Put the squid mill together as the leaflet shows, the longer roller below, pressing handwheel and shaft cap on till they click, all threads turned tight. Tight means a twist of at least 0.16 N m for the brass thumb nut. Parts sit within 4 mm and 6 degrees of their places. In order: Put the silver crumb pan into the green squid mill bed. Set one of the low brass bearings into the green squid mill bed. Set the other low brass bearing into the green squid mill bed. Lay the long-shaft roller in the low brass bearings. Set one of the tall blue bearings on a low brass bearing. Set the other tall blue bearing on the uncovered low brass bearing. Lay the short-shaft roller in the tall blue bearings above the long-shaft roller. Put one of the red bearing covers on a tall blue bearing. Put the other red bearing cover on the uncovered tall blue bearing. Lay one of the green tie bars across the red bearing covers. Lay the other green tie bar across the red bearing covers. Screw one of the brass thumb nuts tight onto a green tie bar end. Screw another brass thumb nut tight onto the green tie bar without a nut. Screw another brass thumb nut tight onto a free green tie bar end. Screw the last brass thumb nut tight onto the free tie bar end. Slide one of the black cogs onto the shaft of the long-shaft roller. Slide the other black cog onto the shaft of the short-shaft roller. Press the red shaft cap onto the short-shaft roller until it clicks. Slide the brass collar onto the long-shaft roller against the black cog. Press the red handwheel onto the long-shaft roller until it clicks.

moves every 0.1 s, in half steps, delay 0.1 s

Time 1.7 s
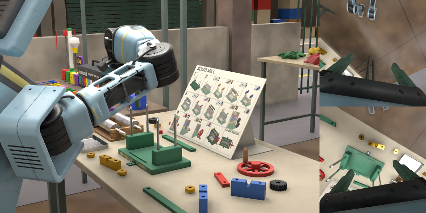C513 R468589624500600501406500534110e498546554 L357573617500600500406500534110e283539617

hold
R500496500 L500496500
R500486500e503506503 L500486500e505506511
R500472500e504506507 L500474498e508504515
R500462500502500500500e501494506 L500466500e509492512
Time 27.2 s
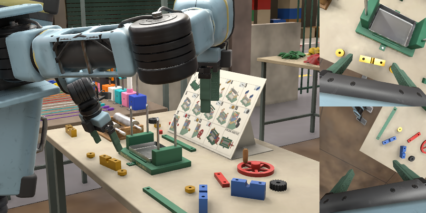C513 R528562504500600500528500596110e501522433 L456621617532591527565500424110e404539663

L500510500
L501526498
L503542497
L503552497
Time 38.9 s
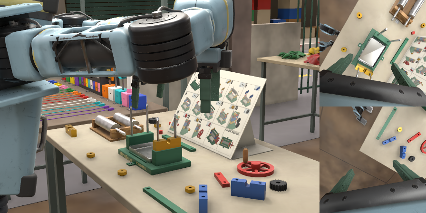C513 R528562504500600500528500596110e501522433 L486587627490597523563489577110e427527648

L423532562491466496500e416512560
L422534560490466500500
L424536558490466502500
L425532556491464504500
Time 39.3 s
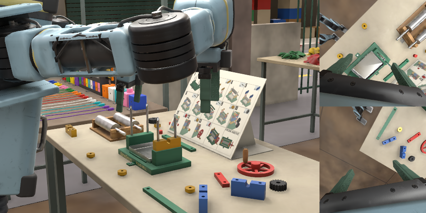C513 R528562504500600500528500596110e501522433 L469594641487598513541494591110e408531662

L424532552491464506500
L427532547492466508500
L428530542494466508500
L429530538494466510500e444504514
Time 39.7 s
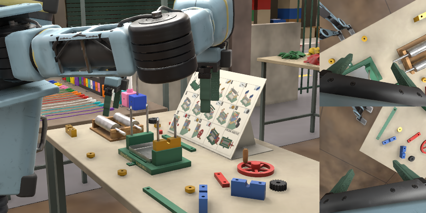C513 R528562504500600500528500596110e501522433 L453601652481598502516501599110e392535668

L431532536495466512500
L434532533497466513500
L437534528497466513500
L440536525498466515500
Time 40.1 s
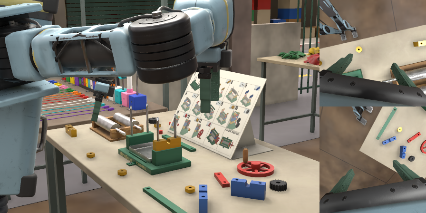C513 R528562504500600500528500596110e501522433 L438608659473596493490505599110e380537670

L442540523499466515500
L447540519501468514500
L454540515501470514500
L466534511501476512500
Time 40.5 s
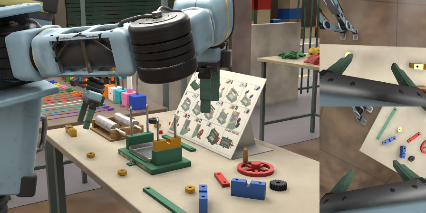C513 R528562504500600500528500596110e501522433 L426617664466593485465503594110e373539671

L479524507500484508500
L489512505501492504500
hold
hold
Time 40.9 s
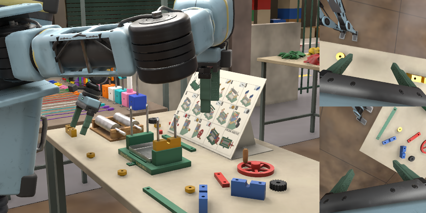C513 R528562504500600500528500596110e501522433 L422621665463591481455500589110e372542671

hold
B500501500
B501504500
B502509500
B503515499
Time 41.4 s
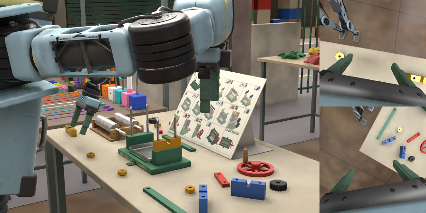C513 R527562504500600500528499596110e501522434 L422621666463591481455500589110e371542671

B504520499
B505524499
B505528499
L500500500 B506531499
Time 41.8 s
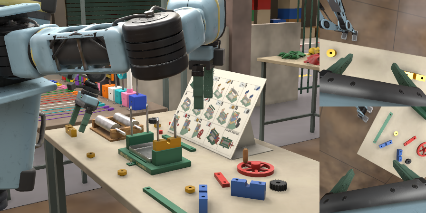C513 R524562513500600500528500596110e498522441 L419621675463591481455500590110e369541679

B506533499
B507535499
B507536499
B507536498
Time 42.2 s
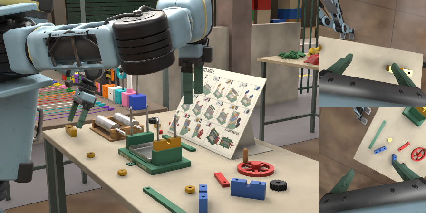C513 R519562527500600500528500596110e493522455 L414621689463591481456500590110e365541693

B507536498
B507534499
B506531499
B505528499
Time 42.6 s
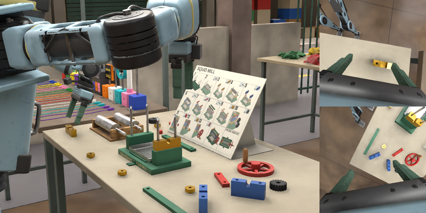C513 R514562541500600500529500596110e487522469 L410621704462591482456500590110e360541708

B504524499
B504519499
B503515499
B502510500
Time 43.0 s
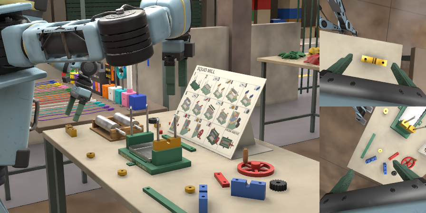C513 R511562551500600500529500596110e484522479 L407621713462591482456500590110e357541718

hold
hold
hold
hold
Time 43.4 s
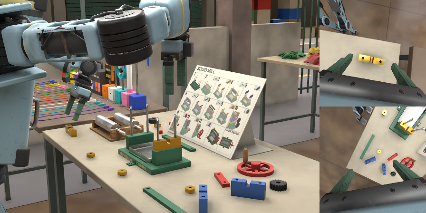C513 R510562552500600500529500596110e483522482 L407621715462591482456500590110e357541721

hold
hold
hold
hold
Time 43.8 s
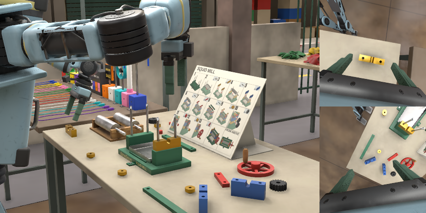C513 R510562552500600500529500596110e483522482 L407621715462591482456500590110e357541721

L498516500
L498534500
L496548499
L498554499
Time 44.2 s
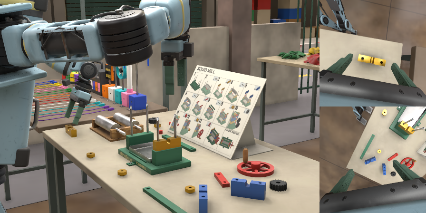C513 R510562552500600500529500596110e483522482 L406626715462591482456500590110e357543721

L498550500
L500538500500500500500
L500520500
hold
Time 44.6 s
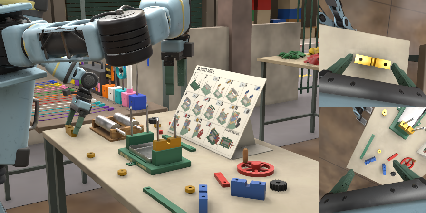C513 R510562552500600500529500596110e483522482 L406635714462591481456500590110e360548719

hold
L500500500500500500460
L500500500500500500460
L500500500500500500460
L500500500500500500460
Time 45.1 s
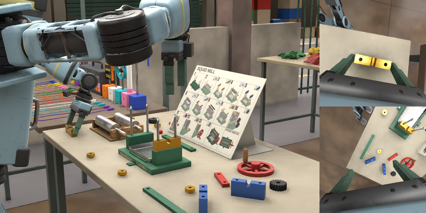C513 R510562552500600500529500596110e483522482 L406636714462591481456500590094e360548719

L500500500500500500490
L500500500500500500490
L500500500500500500490
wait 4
L500486500500498500500
L504468499500494500500
L515448494500482500500
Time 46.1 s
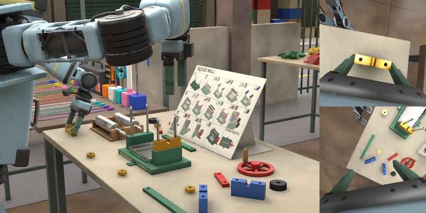C513 R510562552500600500529500596110e483522482 L406634714462591481455500589092e360548719

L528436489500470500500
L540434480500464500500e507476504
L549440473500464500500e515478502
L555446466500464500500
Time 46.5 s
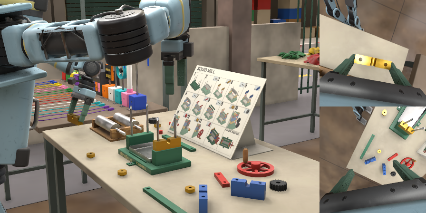C513 R510562552500600500529500596110e483522482 L413621711468591474437500577092e359543720

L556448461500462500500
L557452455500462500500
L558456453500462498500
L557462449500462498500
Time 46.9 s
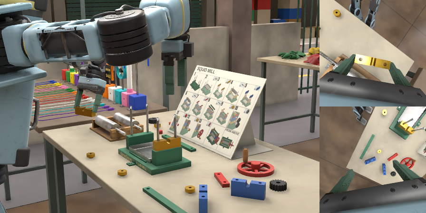C513 R510562552500600500529500596110e483522482 L425611703477591466417500556086e363541720

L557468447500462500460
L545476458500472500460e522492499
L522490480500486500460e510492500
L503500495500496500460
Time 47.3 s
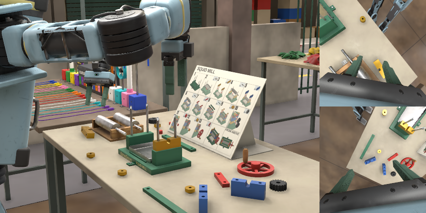C513 R510562552500600500529500596110e483522482 L436604693486591462407500536051e368539720

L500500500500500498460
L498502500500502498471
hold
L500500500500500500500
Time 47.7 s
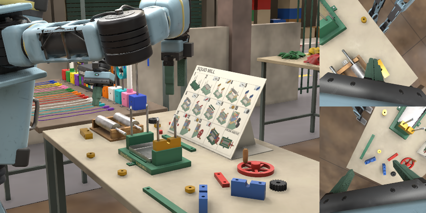C513 R510562552500600500529500596110e483522482 L436605693486591462406501535000e368539720

hold
L500500500500500500540
L498500500500506500540
L499502502502512500540
